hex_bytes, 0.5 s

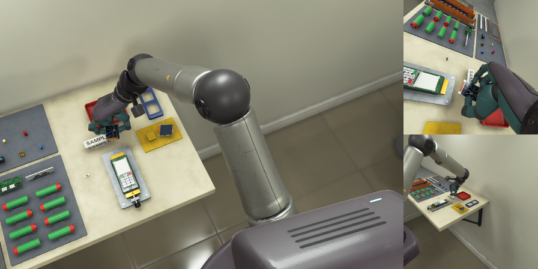R -218 1035 596, 4 99 -14, -98 2 -18, 19, tips 17 23 107, 17 69 108, 7 45 62, -10 43 56, -22 42 51. Base. Camera 1089, 3 87 50, 100 -3 0

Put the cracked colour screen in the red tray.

41C8D0854787800A80F4E800800800800800800800800800800800800800800800800800800
